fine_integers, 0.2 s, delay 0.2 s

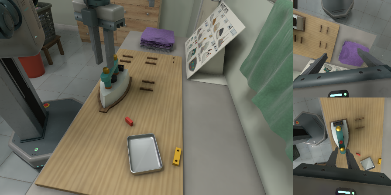R 406 -418 177, 0 0 -100, 72 -69 0, 33. L 660 -14 263, 0 0 -100, 0 100 0, 128. Base. Camera 394 -882 448, 24 69 -68, 96 -28 6
40639,-41828,17740,-28831,-12371,24,3317,66005,-1402,26289,3,-31396,-26,12800,0,0,0

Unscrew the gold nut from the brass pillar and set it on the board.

40617,-41798,15548,-29156,-11769,-20,17,66020,-1401,26293,9,-31403,-9,12800,-4,1,1
